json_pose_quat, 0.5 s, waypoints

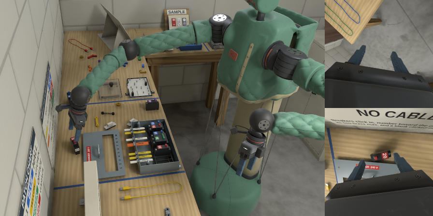R 1033 -171 110, 26 -3 -97, -11 -99 0, 82. L 614 501 232, 28 12 -95, -95 -13 -29, 73. Base. Camera 1388 973 1137, -49 -63 -60, -82 58 5
{"right": {"position": [1.033, -0.171, 0.110], "rotation": [0.008, 0.990, -0.056, 0.132], "gripper": 0.082}, "left": {"position": [0.614, 0.501, 0.232], "rotation": [0.139, -0.749, 0.645, -0.064], "gripper": 0.073}, "base": [0.000, 0.000, 0.000]}

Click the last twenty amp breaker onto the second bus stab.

{"right": {"position": [1.033, -0.174, 0.109]}, "left": {"position": [0.615, 0.498, 0.233]}, "base": [0.000, 0.000, -0.001]}
